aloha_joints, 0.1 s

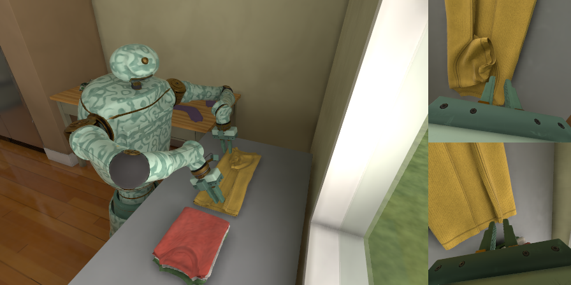R joints 115 22 -116 120 -150 84 -10, 512 -61 51, 52 4 -86, 85 7 52, 16. L joints 74 63 -67 140 108 -117 26, 404 245 56, 17 1 -99, -98 -8 -17, 20. Torso joints 206. Base. Camera 800 -646 710, -40 75 -53, 88 47 0
[1.292, 1.102, -1.162, 2.441, 1.880, -2.039, 0.447, 0.18, 2.006, 0.386, -2.017, 2.102, -2.617, 1.472, -0.181, 0.15, 0.206, 0.000, 0.000, 0.000]

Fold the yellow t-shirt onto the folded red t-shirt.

[1.393, 1.088, -1.168, 2.401, 2.057, -2.101, 0.471, 0.18, 2.054, 0.409, -1.947, 2.065, -2.393, 1.470, -0.321, 0.15, 0.206, 0.000, 0.000, 0.000]
